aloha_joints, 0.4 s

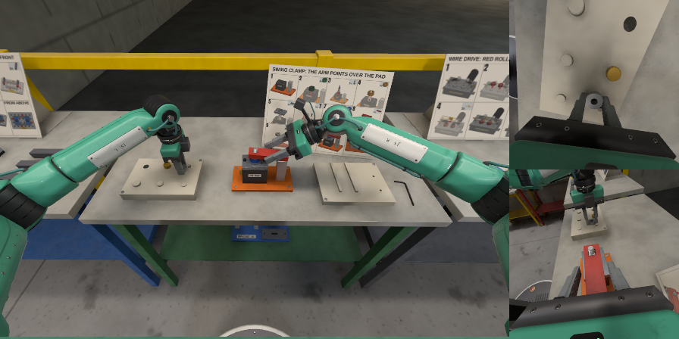R joints 70 41 -74 96 -65 51 -50, 620 -44 945, 3 83 -55, 100 -3 1, 52. L joints 65 40 -63 92 -108 100 141, 634 243 866, -1 0 -100, 100 9 -1, 30. Torso joints 582. Base. Head 0 46. Camera 136 0 1374, 69 0 -72, 0 -100 0
[1.140, 0.696, -1.105, 1.603, -1.893, 1.751, 2.458, 0.27, 1.222, 0.714, -1.285, 1.672, -1.143, 0.885, -0.867, 0.47, 0.582, 0.000, 0.000, 0.000, 0.000, 0.802]

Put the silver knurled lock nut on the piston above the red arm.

[1.189, 0.661, -1.091, 1.618, -1.864, 1.812, 2.505, 0.00, 1.228, 0.779, -1.251, 1.695, -1.103, 0.930, -0.887, 0.47, 0.582, 0.000, 0.000, 0.000, -0.001, 0.802]
